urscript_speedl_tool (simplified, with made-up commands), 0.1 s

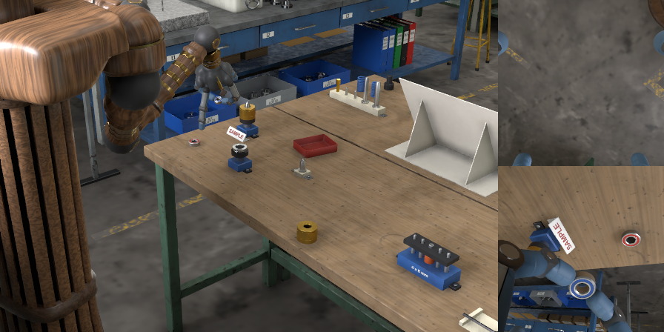R -105 903 2226, 9 91 41, -89 -11 43, 24, tips 0 -22 162, 122 0 174, 0 22 162, -121 0 174. L -720 803 2280, 10 99 11, 51 5 -86, 195, tips 0 110 179, 110 0 179, 0 -110 179, -110 0 179. Base. Camera 1094, 0 46 89, 100 0 0

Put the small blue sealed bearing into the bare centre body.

right: speedl(in_tool([0.089, -0.192, -0.105, 0.11, 0.05, 0.03]), a=5)
right: rq_move(243)
right: set_thumb([0.000, 0.000, 0.000])
right: set_index([0.000, 0.000, 0.000])
right: set_middle([0.000, 0.000, 0.000])
right: set_ring([0.000, 0.000, 0.000])
left: speedl(in_tool([0.003, -0.001, 0.002, 0.00, 0.00, 0.00]), a=5)
left: rq_move(0)
left: set_thumb([0.000, 0.000, 0.000])
left: set_index([0.000, 0.000, 0.000])
left: set_middle([0.000, 0.000, 0.000])
left: set_ring([0.000, 0.000, 0.000])
set_base([0.000, 0.000, 0.00])
